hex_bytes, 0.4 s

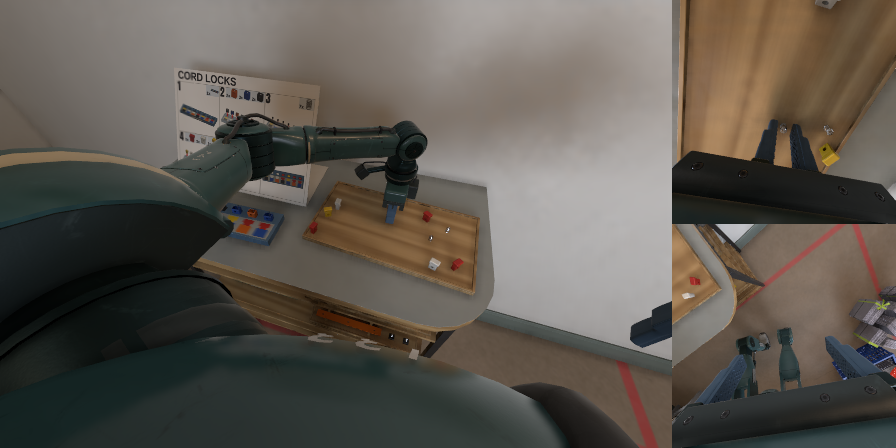R 336 250 51, 0 100 0, 77 0 -64, 110. L 140 484 467, 0 100 0, 27 0 96, 19. Base. Head 40 48. Camera 1281, 0 74 67, 100 0 0

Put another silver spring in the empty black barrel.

8008008008008008000007FF7F5803800800800FFF800800800800800
